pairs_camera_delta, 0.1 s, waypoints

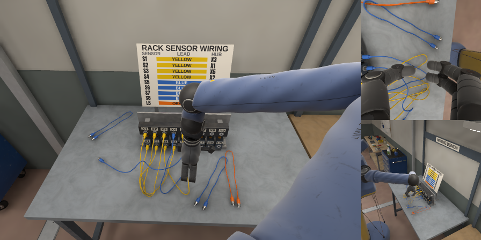R 38 210 808, -1 76 64, -14 64 -76, 23, tips 0 -23 158, 15 22 160, -15 22 160. Base. Camera 853, 0 -72 -70

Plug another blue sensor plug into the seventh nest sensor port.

position x=-2 y=+15 z=+1 rotation rx=+0.4 ry=-7.2 rz=-7.2 grip=-1 thumb thumb_x=+0 thumb_y=+0 thumb_z=+0 index index_x=+0 index_y=+0 index_z=+0 middle middle_x=+0 middle_y=+0 middle_z=+0 | base forward=+0 left=+0 turn_left=+0.0
